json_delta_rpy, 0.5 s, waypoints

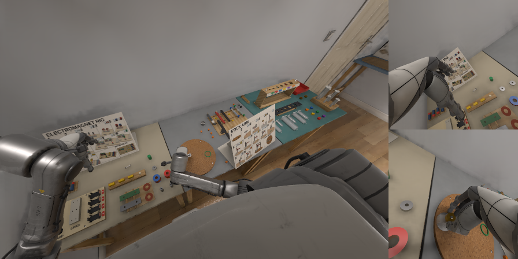R 497 -104 59, 1 0 -100, 90 -43 1, 21, tips 15 30 134, 27 68 136, 6 67 135, -11 46 60. L 498 235 392, 0 0 -100, -100 0 0, 104, tips 9 10 133, 25 -112 135, 6 -113 135, -11 -113 131. Base. Head -24 52. Camera 123 -30 850, 56 -25 -79, -41 -91 0

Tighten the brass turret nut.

{"right": {"position": {"x": -0.2, "y": 0.5, "z": -0.1}, "rotation": {"roll": 0.1, "pitch": 0.0, "yaw": -0.1}, "grip": 0.32, "thumb": {"thumb_x": -0.2, "thumb_y": -3.4, "thumb_z": 0.7}, "index": {"index_x": -1.4, "index_y": 7.2, "index_z": 0.0}, "middle": {"middle_x": 0.0, "middle_y": 7.9, "middle_z": 0.1}, "ring": {"ring_x": 0.0, "ring_y": -3.3, "ring_z": 7.4}}, "left": {"position": {"x": -0.1, "y": 0.0, "z": 0.1}, "rotation": {"roll": 0.1, "pitch": 0.0, "yaw": 0.0}}, "base": {"forward": -0.1, "left": -0.1, "turn_left": 0.0}}
